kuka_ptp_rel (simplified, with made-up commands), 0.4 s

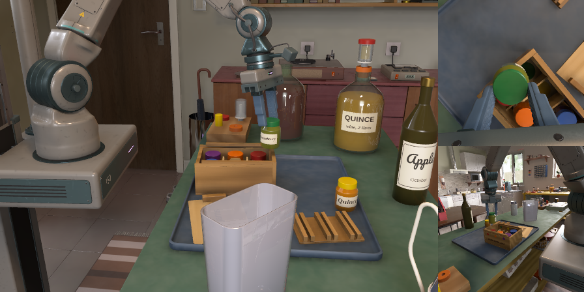R joints -54 31 -57 114 29 42 18, 536 48 181, 17 -11 -98, -57 -82 0, 39. Torso joints 515. Camera 478 -916 466, -6 94 -35, 100 6 -1

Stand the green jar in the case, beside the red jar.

PTP_REL {A1 -1.71, A2 -0.35, A3 -2.84, A4 4.31, A5 0.72, A6 -1.81, A7 5.70}
GRIP(29.1)
